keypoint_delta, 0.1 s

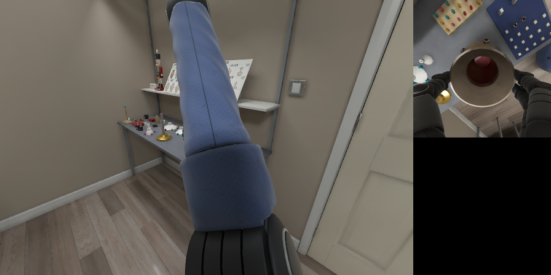R -75 267 1012, 0 100 1, 9 1 -100, 121, tips 0 -74 177, 15 69 178, -15 69 178. Base. Head -72 22. Camera 1284, 0 39 92, 100 0 0

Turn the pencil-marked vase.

R500495500502501485499500514t500515502i500489502m500489501 B500500500 E500500
